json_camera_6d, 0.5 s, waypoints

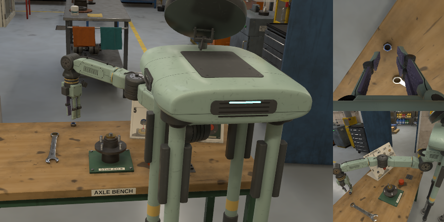R -435 10 2093, -5 93 37, 76 27 -59, 39. Base. Camera 864, 5 -93 -37
{"arm": {"position": [-0.435, 0.010, 2.093], "rotation": [0.648, -0.248, 0.720, 0.760, 0.274, -0.589], "gripper": 0.039}, "base": [0.000, 0.000, 0.000]}

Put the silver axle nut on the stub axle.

{"arm": {"position": [-0.435, 0.050, 2.117], "rotation": [0.655, -0.245, 0.715, 0.754, 0.276, -0.596], "gripper": 0.039}, "base": [0.000, 0.000, 0.000]}
